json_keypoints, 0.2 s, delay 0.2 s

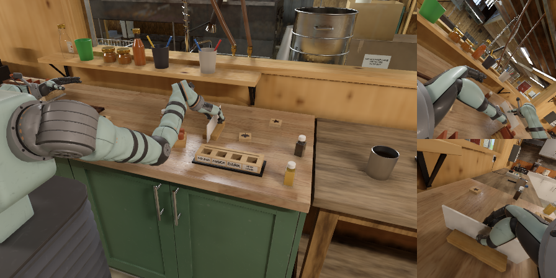R 657 -368 969, 50 0 -87, 1 -100 0, 19, tips 13 25 104, 18 55 105, 4 58 105. L 490 160 1127, 10 -99 5, -99 -10 -1, 81, tips 13 10 103, 18 -89 104, 3 -89 105. Base. Camera -340 -650 1494, 82 25 -51, 29 -96 0
{"right": {"points": [597.2, -368.1, 1073.3, 656.8, -347.9, 969.3, 657.2, -387.2, 969.3], "thumb": [13.1, 24.8, 103.7], "index": [17.7, 55.2, 104.6], "middle": [3.6, 58.1, 104.7]}, "left": {"points": [477.5, 279.7, 1120.8, 439.8, 155.2, 1126.1, 539.9, 165.7, 1127.0], "thumb": [12.7, 10.3, 103.3], "index": [17.8, -89.0, 104.3], "middle": [3.4, -89.5, 105.3]}, "base": [0.0, 0.0, 0.000]}

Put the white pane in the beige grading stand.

{"right": {"points": [597.2, -368.1, 1073.6, 656.8, -345.4, 969.6, 657.3, -389.9, 969.6], "thumb": [12.4, 23.1, 104.1], "index": [17.7, 55.4, 105.4], "middle": [3.6, 56.2, 105.4]}, "left": {"points": [477.5, 279.5, 1120.8, 439.9, 155.0, 1126.1, 539.9, 165.5, 1127.0]}}
